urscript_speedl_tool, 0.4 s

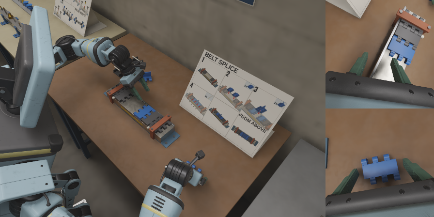R 113 888 423, 32 85 43, 80 0 -60, 110. L -96 809 780, 45 86 -26, -50 1 -86, 57. Base. Camera 1789, 0 76 65, 100 0 0

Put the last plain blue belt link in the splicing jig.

speedl(in_tool([-0.001, 0.000, 0.002, 0.00, 0.00, 0.00]), a=5) # right
rq_move(96) # right
speedl(in_tool([-0.139, -0.218, -0.071, 0.45, 0.04, -0.73]), a=5) # left
rq_move(139) # left
set_base([0.000, 0.000, 0.000])
